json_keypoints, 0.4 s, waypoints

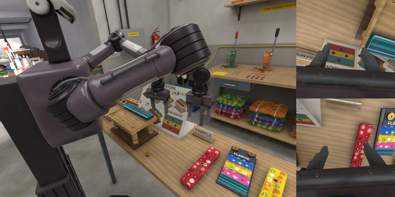R 561 -161 201, 0 0 -100, 48 -88 0, 78. L 441 1 202, 0 -1 -100, -47 88 0, 69. Base. Camera 117 -610 589, 36 84 -41, 89 -43 -10
{"right": {"points": [560.6, -160.9, 321.3, 537.4, -117.8, 201.3, 584.2, -204.0, 201.4]}, "left": {"points": [440.8, 1.5, 322.4, 419.9, 40.0, 202.2, 461.5, -38.3, 202.6]}, "base": [0.0, 0.0, 0.000]}

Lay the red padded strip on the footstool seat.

{"right": {"points": [559.7, -162.7, 321.4, 537.0, -119.4, 201.4, 583.8, -205.5, 201.5]}, "left": {"points": [440.4, -1.4, 322.7, 419.5, 38.4, 202.9, 461.0, -40.0, 202.5]}, "base": [63.6, -86.2, -0.135]}
